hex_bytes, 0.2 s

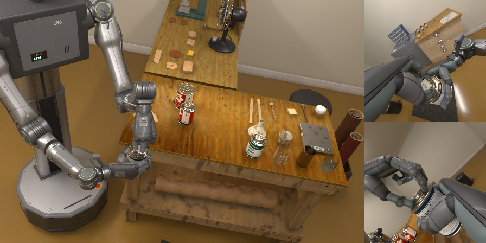R -23 1146 965, 44 2 90, 90 -4 -44, 52, tips 18 20 146, 25 94 148, 5 85 148, -15 90 145, -32 110 129. L -34 1096 939, 0 100 -1, -13 1 99, 32, tips 33 -35 147, 29 -85 149, 6 -84 149, -12 -51 67, -26 -49 61. Camera 2250, 10 70 71, 99 -14 0

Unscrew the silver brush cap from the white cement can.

800800800800800800ADA8008008008047EF8008008008008008008008008008008067FF7FE8028017EEDE57E181D8187FD8177F8800800800800800800800800800
